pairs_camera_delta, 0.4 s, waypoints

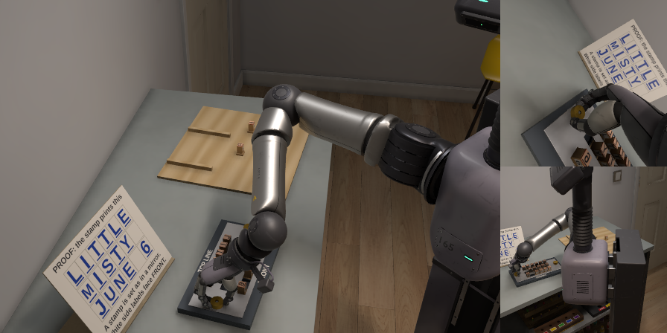R -63 264 1140, 2 80 60, -100 0 3, 19, tips 12 25 104, 20 57 106, 6 57 105, -8 36 47. Base. Camera 935, 0 -80 -61

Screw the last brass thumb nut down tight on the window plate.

position x=-2 y=+0 z=+0 rotation rx=+1.1 ry=+44.9 rz=+34.6 grip=-15 thumb thumb_x=+2 thumb_y=+10 thumb_z=-3 index index_x=-1 index_y=-9 index_z=-2 middle middle_x=+0 middle_y=-7 middle_z=-2 ring ring_x=+0 ring_y=+0 ring_z=+0 | base forward=+0 left=+0 turn_left=+0.0
